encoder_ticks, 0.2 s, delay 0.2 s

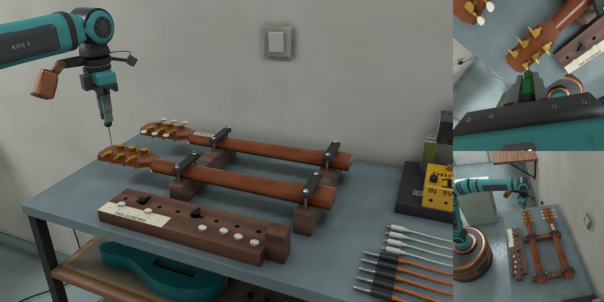R joints 13 9 79 0 92 -161, 727 -151 199, 0 0 -100, -53 -85 0, 20. Base. Camera -72 -845 555, 83 37 -42, 39 -92 -4
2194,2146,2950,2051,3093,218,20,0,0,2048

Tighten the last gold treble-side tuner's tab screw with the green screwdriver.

2198,2145,2955,2051,3089,216,0,0,0,2048
